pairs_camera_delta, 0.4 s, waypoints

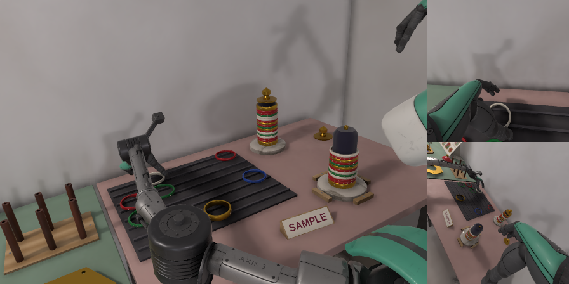R 458 -200 691, 10 91 41, -81 -17 56, 96, tips 15 -12 123, 21 106 124, 4 106 125, -13 107 122, -28 104 102. L -182 74 977, 38 52 76, 78 26 -57, 86, tips 15 3 125, 24 -97 126, 6 -97 125, -10 -40 66, -21 -39 59. Base. Camera 507, -9 -91 -41

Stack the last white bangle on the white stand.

R: position x=+0 y=+0 z=+0 | L: position x=+2 y=+27 z=+10 thumb thumb_x=+0 thumb_y=+0 thumb_z=+0 ring ring_x=+0 ring_y=-1 ring_z=+0 little little_x=+0 little_y=+0 little_z=+0
